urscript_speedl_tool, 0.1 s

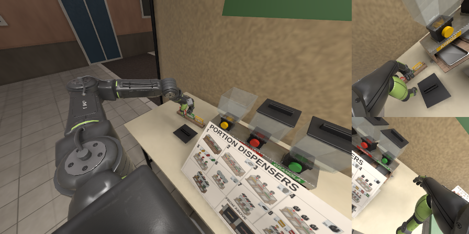R 429 286 -89, -1 100 0, 73 0 69, 96, tips 15 -26 115, 21 120 115, 4 120 116, -13 121 113, -28 116 93. L 58 435 495, -1 100 2, -74 1 -68, 26, tips 15 -26 124, 24 -67 125, 7 -68 125, -10 -40 66, -21 -39 59. Base. Head 47 43. Camera 615, 0 68 73, 100 0 0

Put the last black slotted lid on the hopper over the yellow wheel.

speedl(in_tool([0.000, 0.000, 0.000, 0.00, 0.00, 0.00]), a=5) # right
rq_move(0) # right
set_thumb([0.000, 0.000, 0.000]) # right
set_index([0.000, 0.000, 0.000]) # right
set_middle([0.000, 0.000, 0.000]) # right
set_ring([0.000, 0.000, 0.000]) # right
set_little([0.000, 0.000, 0.000]) # right
speedl(in_tool([0.007, 0.003, 0.222, -0.02, 0.09, 0.01]), a=5) # left
rq_move(185) # left
set_thumb([0.000, 0.000, 0.000]) # left
set_index([0.000, 0.000, 0.000]) # left
set_middle([0.000, 0.000, 0.000]) # left
set_ring([0.000, 0.000, 0.000]) # left
set_little([0.000, 0.000, 0.000]) # left
set_base([0.000, 0.000, 0.00])
set_head([0.00, 0.00])
